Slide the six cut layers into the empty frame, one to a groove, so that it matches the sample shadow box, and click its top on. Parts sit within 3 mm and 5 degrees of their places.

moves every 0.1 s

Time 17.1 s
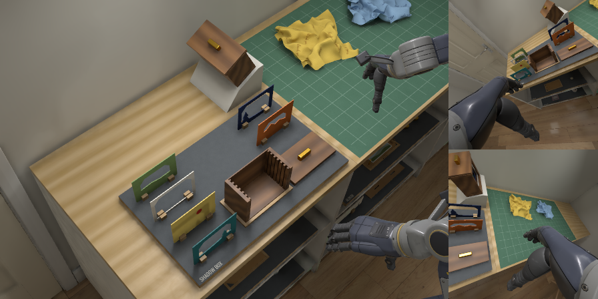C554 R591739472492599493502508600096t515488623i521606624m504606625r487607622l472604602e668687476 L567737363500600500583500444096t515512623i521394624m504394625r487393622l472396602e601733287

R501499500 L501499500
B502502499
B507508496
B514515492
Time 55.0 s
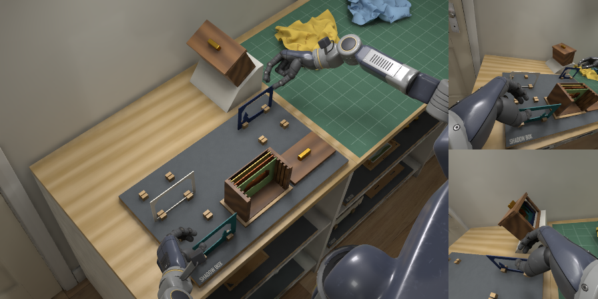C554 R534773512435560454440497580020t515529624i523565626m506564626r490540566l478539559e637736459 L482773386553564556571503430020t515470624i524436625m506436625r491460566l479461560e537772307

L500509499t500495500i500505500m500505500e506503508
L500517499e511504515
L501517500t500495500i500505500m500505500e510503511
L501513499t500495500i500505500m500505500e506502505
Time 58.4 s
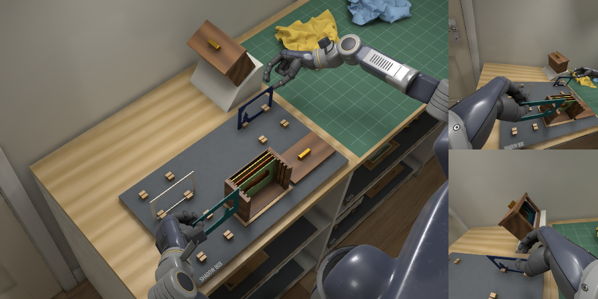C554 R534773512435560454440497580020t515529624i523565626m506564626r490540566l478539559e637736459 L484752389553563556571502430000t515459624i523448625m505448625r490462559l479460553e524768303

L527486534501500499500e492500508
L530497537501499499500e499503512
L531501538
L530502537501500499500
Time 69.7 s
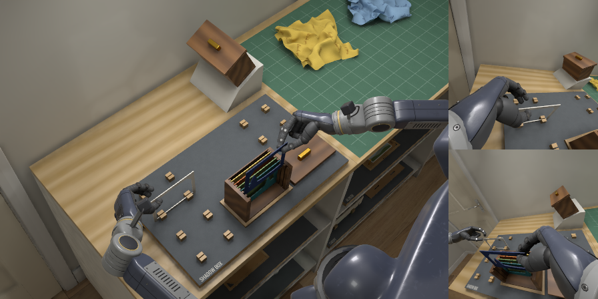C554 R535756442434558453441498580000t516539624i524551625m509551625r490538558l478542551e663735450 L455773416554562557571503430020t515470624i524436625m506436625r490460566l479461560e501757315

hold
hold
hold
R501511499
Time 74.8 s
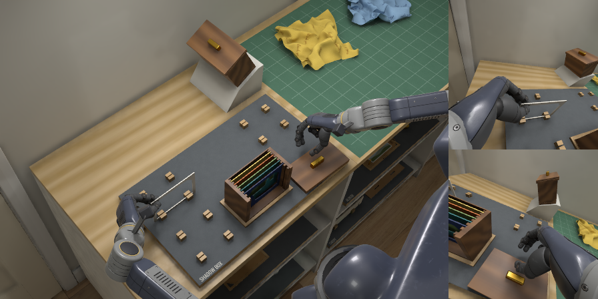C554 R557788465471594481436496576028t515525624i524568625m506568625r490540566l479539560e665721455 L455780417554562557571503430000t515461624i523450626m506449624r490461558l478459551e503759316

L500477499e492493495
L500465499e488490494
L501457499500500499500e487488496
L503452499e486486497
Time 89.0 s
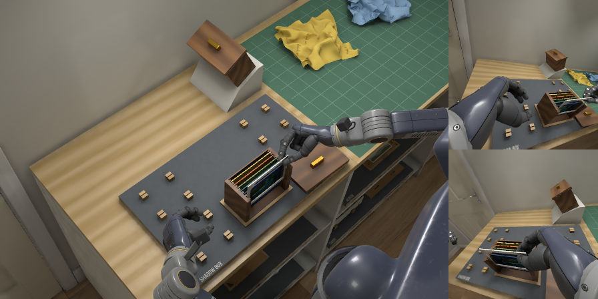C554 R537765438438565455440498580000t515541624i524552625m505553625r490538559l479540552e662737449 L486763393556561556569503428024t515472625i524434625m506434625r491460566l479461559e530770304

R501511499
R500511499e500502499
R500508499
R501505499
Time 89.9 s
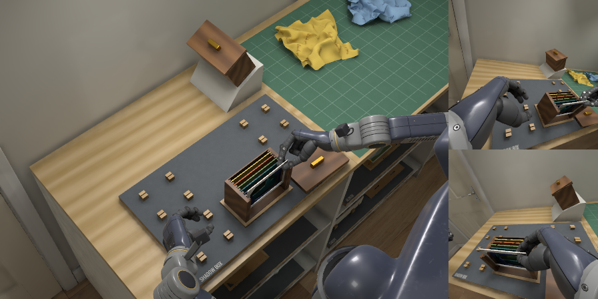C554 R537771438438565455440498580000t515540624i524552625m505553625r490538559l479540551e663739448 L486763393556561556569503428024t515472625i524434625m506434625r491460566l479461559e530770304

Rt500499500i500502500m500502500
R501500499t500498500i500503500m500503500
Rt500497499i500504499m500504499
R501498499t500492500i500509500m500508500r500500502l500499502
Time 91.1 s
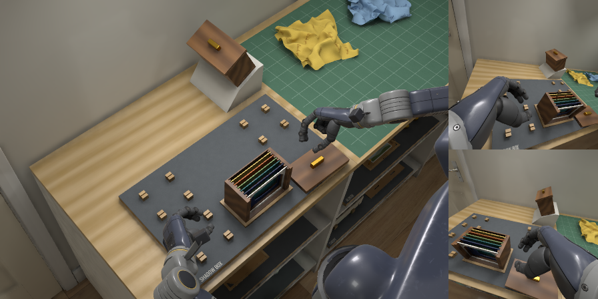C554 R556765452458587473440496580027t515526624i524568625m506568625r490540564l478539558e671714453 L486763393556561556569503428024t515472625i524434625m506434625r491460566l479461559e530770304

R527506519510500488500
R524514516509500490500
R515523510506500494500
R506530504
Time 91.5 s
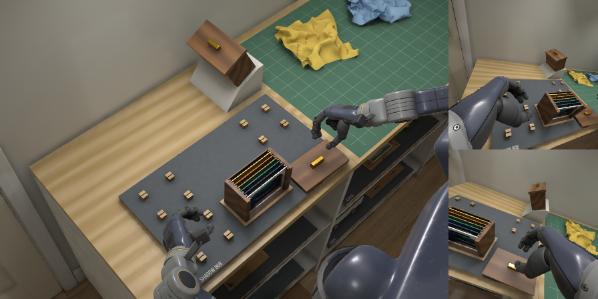C554 R565773458469594482439495579027t515526624i524568625m506568625r490540566l479539559e674709452 L486763393556561556569503428024t515472625i524434625m506434625r491460566l479461559e530770304

R501532500e498525496
R500531499
R501528498
R501522498
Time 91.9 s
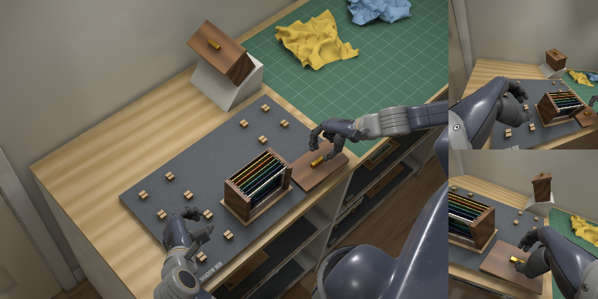C554 R565786458469594482439495579027t515526624i524568625m506568625r490540566l479539559e674720449 L486763393556561556569503428024t515472625i524434625m506434625r491460566l479461559e530770304

R501512499
hold
R500499499500500499500
hold
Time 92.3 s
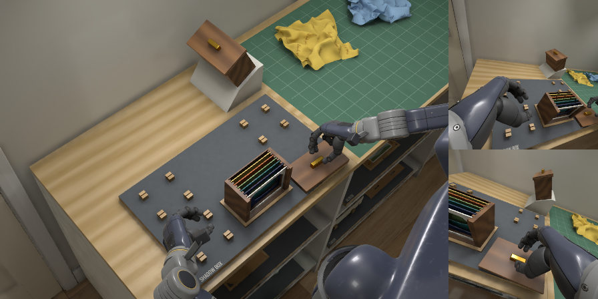C554 R565788458470594482439496579027t515526624i524568625m506568625r490540566l479539559e673723449 L486763393556561556569503428024t515472625i524434625m506434625r491460566l479461559e530770304

hold
hold
R501508499t500505500i500496500m500495500
R501517499
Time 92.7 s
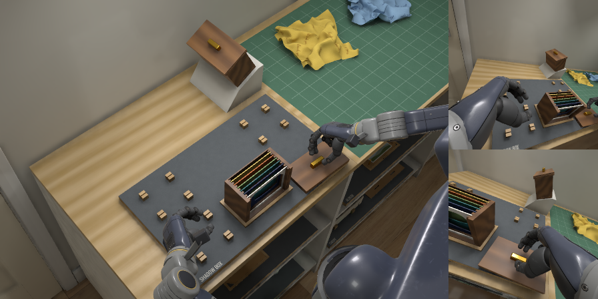C554 R565790458470594482439496579026t515526624i524567625m506567626r490540566l479539559e673724448 L486763393556561556569503428024t515472625i524434625m506434625r491460566l479461559e530770304

R500518499i500496500m500495500
R500513500t500504500i500496500m500494500
R501507500t500503500i500496500m500495500
Rt500504500i500496500m500494500
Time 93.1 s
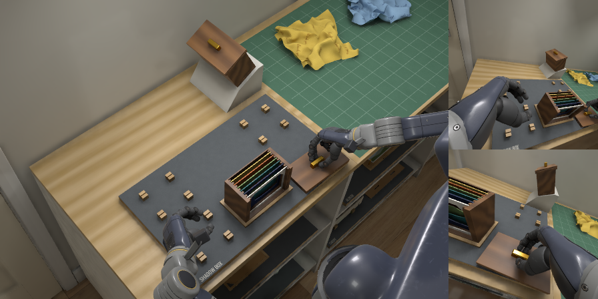C554 R565795459470594483439495579014t515532624i524561625m506561626r490540566l479539559e673728447 L486763393556561556569503428024t515472625i524434625m506434625r491460566l479461559e530770304

Rt500504500i500495500m500494499
Rt500504500m500499499
R501501498t501504499i499498499m500497498
Rt501512496i498495498m500493497r500500498l500501498
Rt502520492i498491496m499488495r500500497l500500497
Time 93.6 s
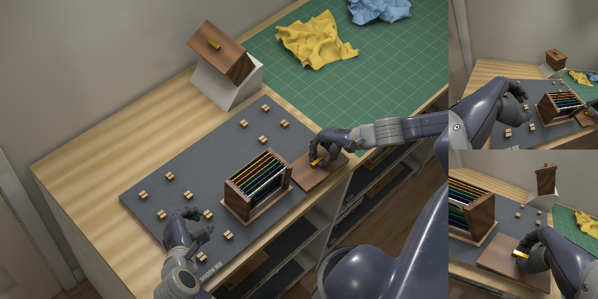C554 R565795458470594483439495579010t515534624i524560625m507560625r490540566l479539559e673728447 L486763393556561556569503428024t515472625i524434625m506434625r491460566l479461559e530770304

Rt502521492i498489496m499487495
Rt502521492i498488496r500500497l501500497
Ri498489496r500500497
Rt502518494i498491497m499489496l501501498
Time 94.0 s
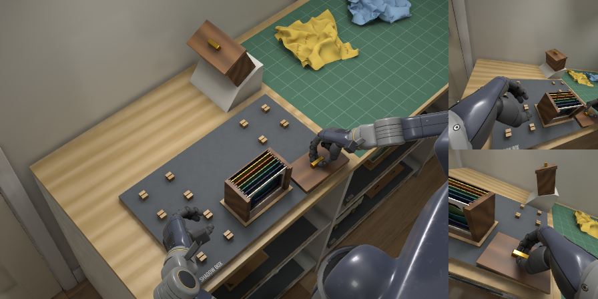C554 R565795458470594483439495579009t515535624i524559625m506559625r490540561l479540555e673728446 L486763393556561556569503428024t515472625i524434625m506434625r491460566l479461559e530770304

Rt503520492i498490496m499488495r500500497l500500498
Rt503521492r500498498l500500498
Rm500492496
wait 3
Ri498489496m499491497
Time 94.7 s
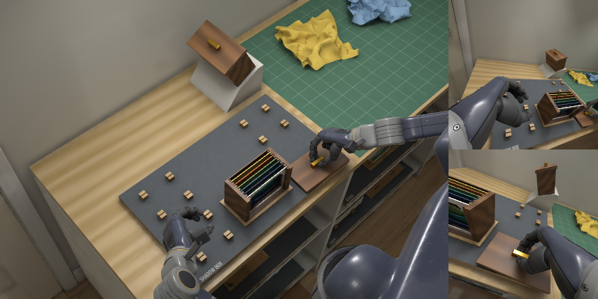C554 R565795458470594482439496579009t515535624i524559625m507559625r491538559l479539553e673728446 L486763393556561556569503428024t515472625i524434625m506434625r491460566l479461559e530770304

hold
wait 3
R501489499e500491505
R501475499e501480509
R500461500e500469512
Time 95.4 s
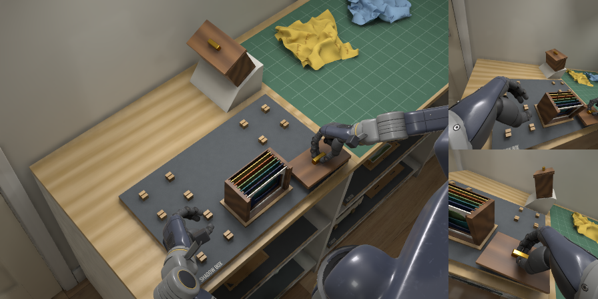C554 R565788458470594482439496579009t515535624i524559625m507559626r491538559l479539553e673724448 L486763393556561556569503428024t515472625i524434625m506434625r491460566l479461559e530770304

R499452500e499459514
R499447499500499499500
R497448497
R483461489499499499500e481471517
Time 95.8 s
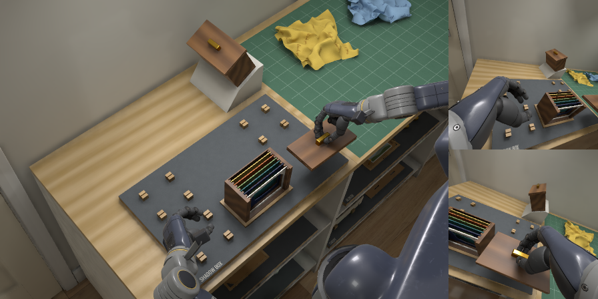C554 R564766458472594482439496579009t515535624i524559625m507559626r491538559l479539553e672705454 L486763393556561556569503428024t515472625i524434625m506434625r491460566l479461559e530770304

R468476482499498498500e462488526
R458490477e449503529
R454498475500499499500
R453501474500499499500
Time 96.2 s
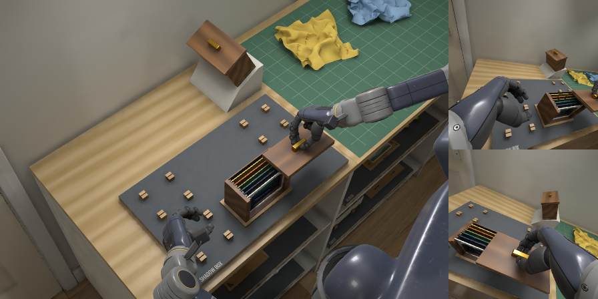C554 R544763448474595480437499577009t515535624i524559625m507559626r491538559l479539553e651705465 L486763394556561556569503428024t515472625i524434625m506434625r491460566l479461559e530770304

R454501474500499499500e434510513
R455501474500499499500e437504508
R457501475499499499500e440503501
R465501480499499499500
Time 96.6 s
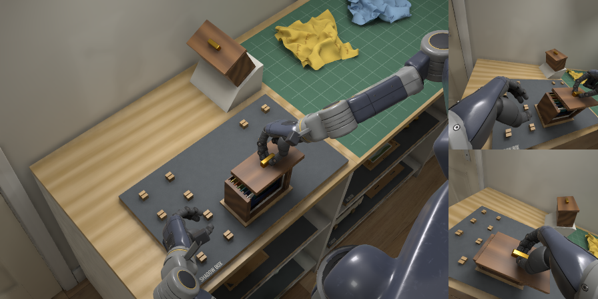C554 R525763437477595479435501576009t515535624i524559625m507559626r491538559l479539553e623708469 L486763393556561556569503428024t515472625i524434625m506434625r491460566l479461559e530770304

R477500486
R490499493
R498499498
hold
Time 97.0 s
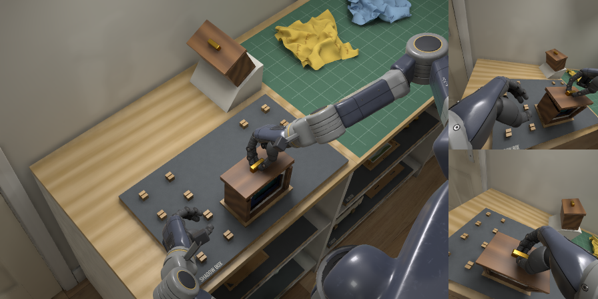C554 R520764435477595479435501576009t515535624i524559625m507559626r491538559l479539553e615709468 L486763393556561556569503428024t515472625i524434625m506434625r491460566l479461559e530770304

hold
hold
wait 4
R502499500
hold
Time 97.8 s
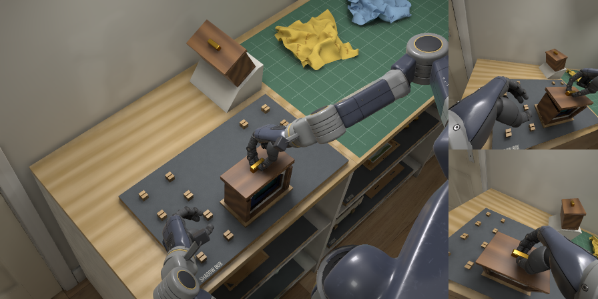C554 R520764435477595479435501576009t515535624i524559625m507559626r491538559l479539553e615709468 L486763393556561556569503428024t515472625i524434625m506434625r491460566l479461559e530770304

hold
hold
R501502500502500499500
R501505500504501498500
R501506499
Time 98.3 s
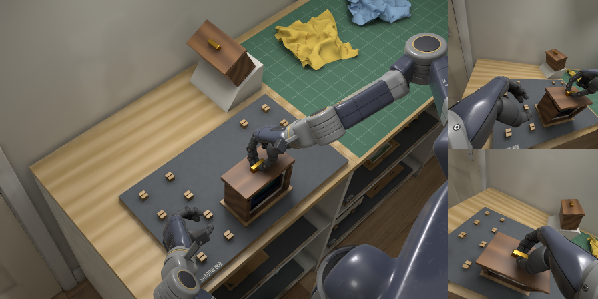C554 R520765435479596482436500577009t515535624i524559625m507559626r491538559l479539553e614709468 L486763393556561556569503428024t515472625i524434625m506434625r491460566l479461559e530770304

R501506499501500500500
R504504499
R507502499
R506502499501500502500
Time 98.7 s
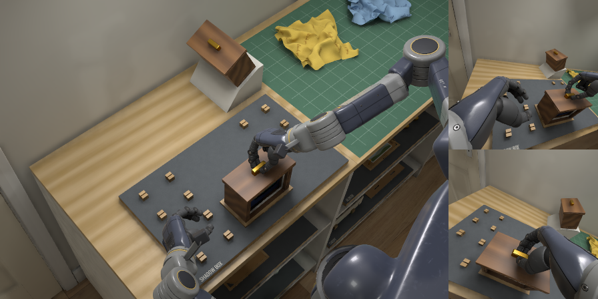C554 R521767435479596483436500577009t515536624i524559625m507559626r491538559l479539553e614710468 L486763393556561556569503428024t515472625i524434625m506434625r491460566l479461559e530770304

R504503499502500504500
R503503499501500504500e505504500
R503503500501500504500e505503500
R502502500
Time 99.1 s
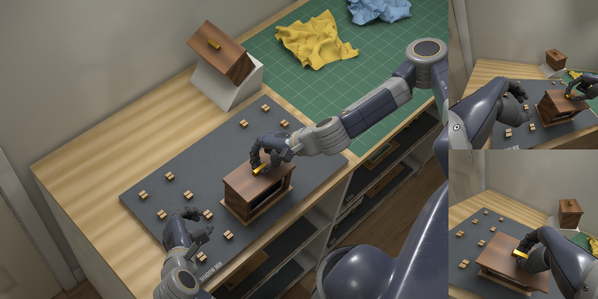C554 R522769435473595485436494576009t515536624i524559625m507559626r491538559l479539553e617712468 L486763393556561556569503428024t515472625i524434625m506434625r491460566l479461559e530770304

R501502499
R500502500
R501501500
hold
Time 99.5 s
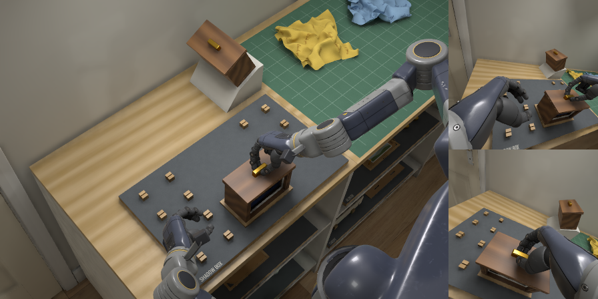C554 R522769435472595485436493576009t515535624i524559625m507559626r491538559l479539553e617713468 L486763393556561556569503428024t515472625i524434625m506434625r491460566l479461559e530770305

hold
hold
R501504500
R501508500
R501510499
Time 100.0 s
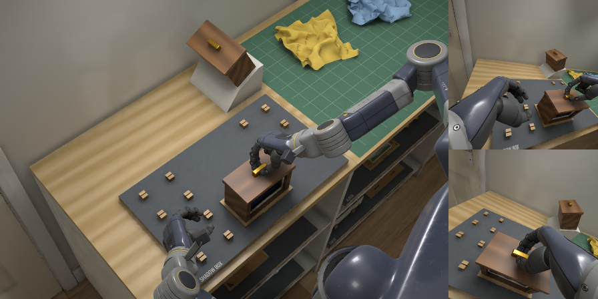C554 R522769435471595485436492576009t515535624i524559625m507559625r491538559l479539553e617713468 L486763393556561556569503428024t515472625i524434625m506434625r491460566l479461559e530770305

R501512499
R501513500
R501514500
hold
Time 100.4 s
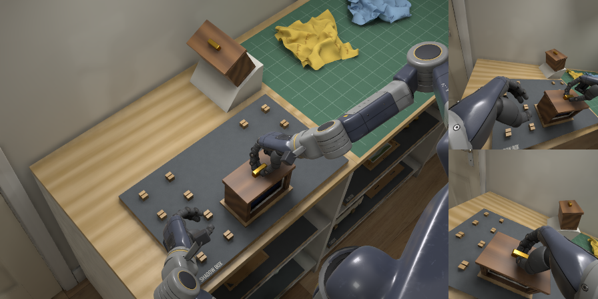C554 R522770435471595486436492576009t515535624i524559625m507559624r491538559l479539553e617714468 L486763393556561556569503428024t515472625i524434625m506434625r491460566l479461559e530770305

Rt502516495m499495499
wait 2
R502509500
R502505500
R502502500
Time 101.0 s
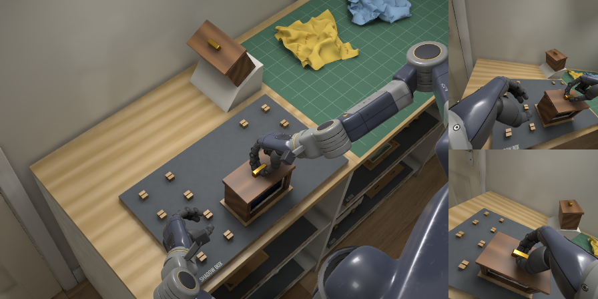C554 R522770435472595485436493576009t515535624i524559625m506559625r491538559l479539553e617714468 L486763393556561556569503428024t515472625i524434625m506434625r491460566l479461559e530770304

R502499500e499496501
R502498499e498495501
R502497499
hold
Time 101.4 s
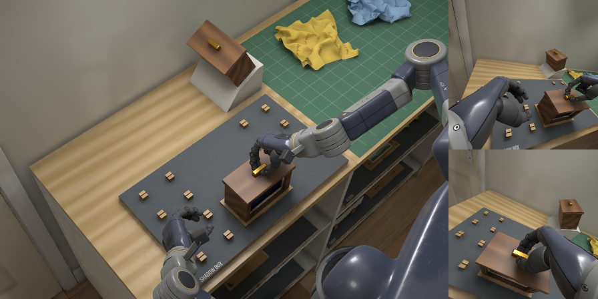C554 R522769435473595485436494576009t515535624i524559625m506559626r491538559l479539553e616713468 L486763393556561556569503428024t515472625i524434625m506434625r491460566l479461559e530771304

hold
hold
hold
hold
R501500500t501508498i499495498m500497499
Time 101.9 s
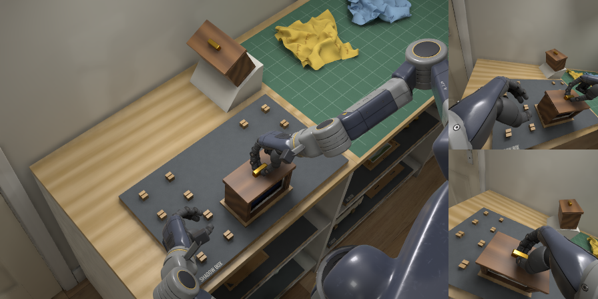C554 R522769435473595485436494576009t515535624i523559625m506559626r491538559l479539553e617713468 L486763393556561556569503428024t515472625i524434625m506434625r491460566l479461559e530770304

R501501500t501500500i500499500m500499500
R501501500t500498500i500502500m500502500
Rt500497500i500503500m500503500
Rt500497500i500504500m500505500
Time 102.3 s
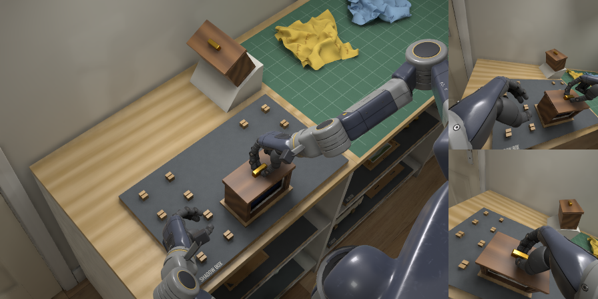C554 R522769435472595485436494576014t515532625i524561625m506561625r491538559l479539553e617713468 L486763393556561556569503428024t515472625i524434625m506434625r491460566l479461559e530770304

R501499499t500493500i500508500m500509500r500500502l500500502
R501489499i500506500m500510500r500501503
R502478500500500501500m500506500r500500503l500500504
R510471506498500503500m500501500r500502505e518483504
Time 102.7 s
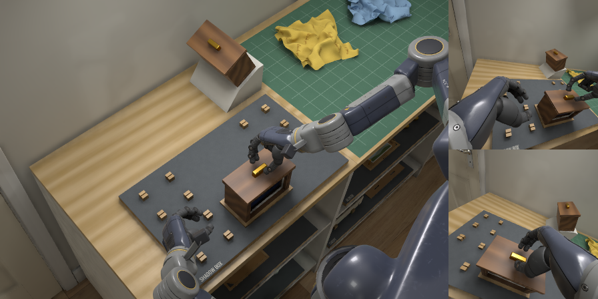C554 R522763435471595484436493576028t515526625i524568625m506570625r491538562l479539556e617711468 L486763393556561556569503428024t515472625i524434625m506434625r491460566l479461559e530770304

R520469512495500505500l500500503
R531475520492500508500
R540484525490499510500m500499500l500500502e578503490
R543489527490499511500e584499481
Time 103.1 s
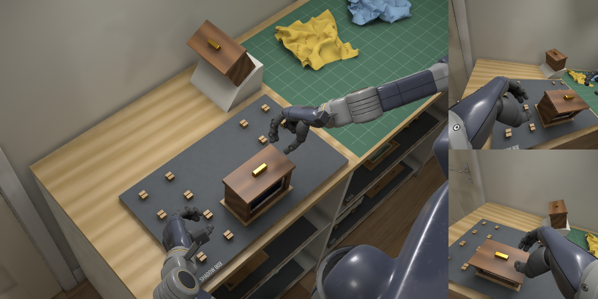C554 R536753444460587473436495577028t515525625i524568625m506569625r491540566l479539559e643708467 L486763393556561556569503428024t515472625i524434625m506434625r491460566l479461559e530770304

R542490527490499511500
R539491525490500510500
R536491522490500510500
R533491521491500509500e539475471 Le500500500
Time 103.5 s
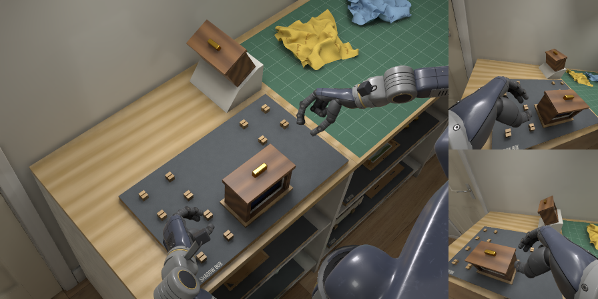C554 R551750453449577462436496577028t515525625i524568625m506568625r491540566l479539559e672702454 L486763393556561556569503428024t515472625i524434625m506434625r491460566l479461559e530770304

R529492521493500508500e533504471
R526493519494500507500e528534470
R521494513494499506500e518538475
R515496508496499505500
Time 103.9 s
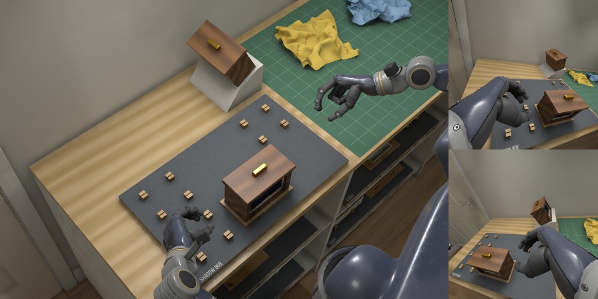C554 R563746462440565454437497578028t515525625i524568625m506568625r491540566l479539559e684710441 L486763393556561556569503428024t515472625i524434625m506434625r491460566l479461559e530770304

R508498503
hold
hold
hold
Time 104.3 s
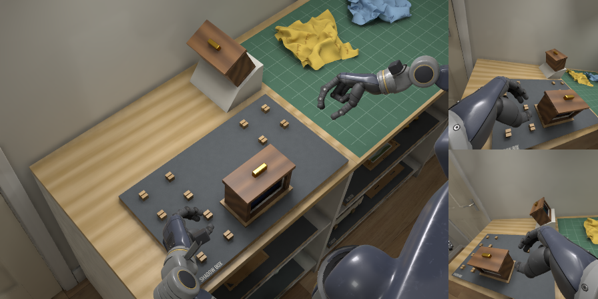C554 R564746462439564454437496578028t515525625i524568625m506568625r491540566l479539559e686714438 L486763393556561556569503428024t515472625i524434625m506434625r491460566l479461559e530770304

hold
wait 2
R500499498
hold
R500499498
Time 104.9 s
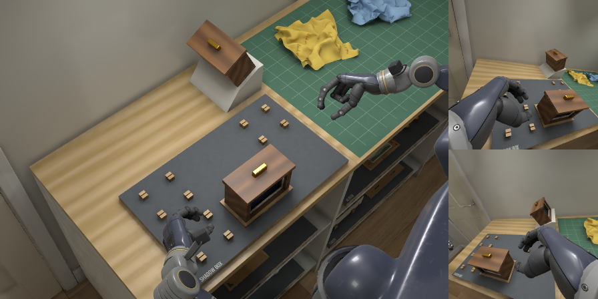C554 R564746462439564454437497578028t515525625i524568625m506568625r491540566l479539559e686714439 L486763393556561556569503428024t515472625i524434625m506434625r491460566l479461559e530770304

hold
hold
R500500499
hold
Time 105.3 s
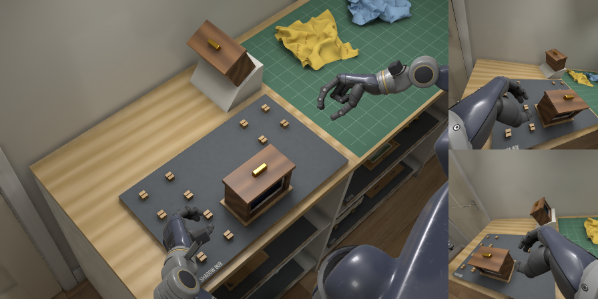C554 R564746462439564454437496578028t515525625i524568625m506568625r491540566l479539559e686714439 L486763393556561556569503428024t515472625i524434625m506434625r491460566l479461559e530770304

hold
hold
hold
hold
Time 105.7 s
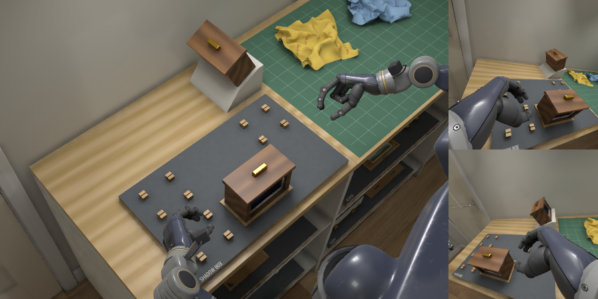C554 R564746462439564454437497578028t515525625i524568625m506568625r491540566l479539559e686714439 L486763393556561556569503428024t515472625i524434625m506434625r491460566l479461559e530770304

done
